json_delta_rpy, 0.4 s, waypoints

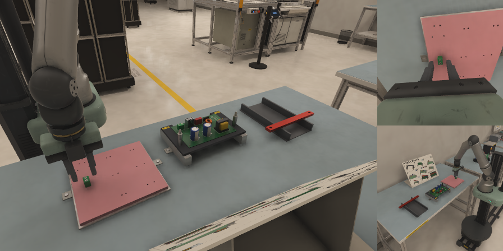R 12 -401 56, 0 0 -100, 100 0 0, 32. Base. Camera 31 -851 460, 43 70 -56, 86 -51 2

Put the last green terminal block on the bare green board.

{"arm": {"position": {"x": 0.8, "y": -1.0, "z": -25.5}, "rotation": {"roll": 0.2, "pitch": -0.4, "yaw": -0.5}}, "base": {"forward": 0.2, "left": 0.0, "turn_left": 0.0}}
